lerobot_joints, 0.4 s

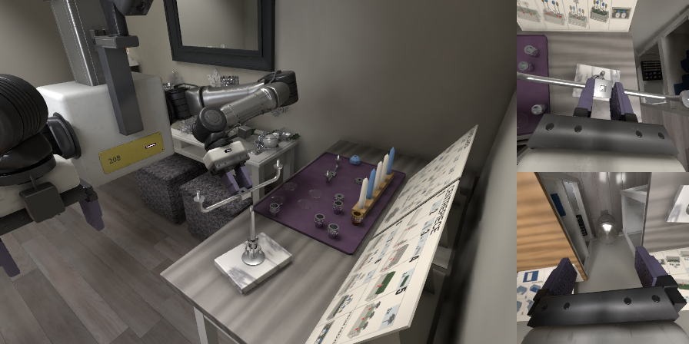R joints 110 56 -87 97 -76 109 -136, 500 -340 332, 0 0 -100, 0 100 0, 94. L joints 102 29 -96 125 -127 81 89, 497 36 226, 69 -15 -71, -22 -98 0, 27. Torso joints 353. Base. Camera 905 -400 593, -55 68 -48, 79 62 -2
{"right_j1.pos": 110.5, "right_j2.pos": 56.4, "right_j3.pos": -86.6, "right_j4.pos": 97.3, "right_j5.pos": -75.5, "right_j6.pos": 108.6, "right_j7.pos": -136.3, "right_grip.pos": 100, "left_j1.pos": 101.5, "left_j2.pos": 28.9, "left_j3.pos": -95.6, "left_j4.pos": 125.1, "left_j5.pos": -126.8, "left_j6.pos": 80.7, "left_j7.pos": 88.9, "left_grip.pos": 29, "t1.pos": 352.7, "forward.pos": 0.0, "left.pos": 0.0, "turn_left.pos": 0.0}

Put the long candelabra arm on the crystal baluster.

{"right_j1.pos": 110.4, "right_j2.pos": 56.5, "right_j3.pos": -86.6, "right_j4.pos": 97.4, "right_j5.pos": -75.5, "right_j6.pos": 108.6, "right_j7.pos": -136.3, "right_grip.pos": 100, "left_j1.pos": 100.5, "left_j2.pos": 27.7, "left_j3.pos": -95.8, "left_j4.pos": 120.6, "left_j5.pos": -127.8, "left_j6.pos": 79.2, "left_j7.pos": 86.6, "left_grip.pos": 0, "t1.pos": 352.8, "forward.pos": 0.0, "left.pos": 0.0, "turn_left.pos": 0.0}
